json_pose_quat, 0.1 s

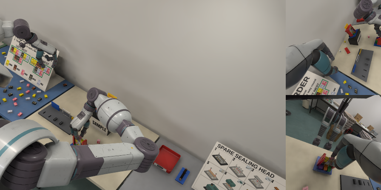R 467 -20 109, -6 0 -100, -97 22 6, 1, tips 21 40 153, 25 68 155, 9 55 81. L 618 356 319, 0 0 -100, -76 65 0, 16, tips 22 -32 153, 23 -84 155, 9 -54 93. Base. Camera -224 -643 1274, 69 30 -66, 53 -83 17
{"right": {"position": [0.467, -0.020, 0.109], "rotation": [0.022, 0.624, -0.781, -0.019], "gripper": 0.001, "thumb": [0.021, 0.040, 0.153], "index": [0.025, 0.068, 0.155], "middle": [0.009, 0.055, 0.081]}, "left": {"position": [0.618, 0.356, 0.319], "rotation": [0.002, 0.421, -0.907, 0.000], "gripper": 0.016, "thumb": [0.022, -0.032, 0.153], "index": [0.023, -0.084, 0.155], "middle": [0.009, -0.054, 0.093]}, "base": [0.000, 0.000, 0.000]}

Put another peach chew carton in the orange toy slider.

{"right": {"position": [0.469, -0.020, 0.098], "rotation": [0.021, 0.624, -0.781, -0.019], "gripper": 0.000, "thumb": [0.021, 0.047, 0.152], "index": [0.026, 0.062, 0.153]}, "left": {"middle": [0.009, -0.055, 0.092]}}
